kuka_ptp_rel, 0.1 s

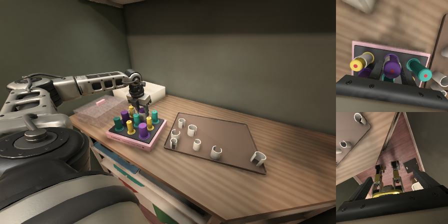R joints 123 41 -88 118 -57 98 -100, 315 -129 270, 0 0 -100, 0 -100 0, 110. L joints 72 93 -74 99 -94 80 27, 374 516 85, 15 6 -99, 35 -94 0, 43. Torso joints 402. Base. Head 44 34. Camera 100 58 434, 60 58 -55, 70 -72 0

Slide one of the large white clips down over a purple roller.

L: GRIP(38.7)
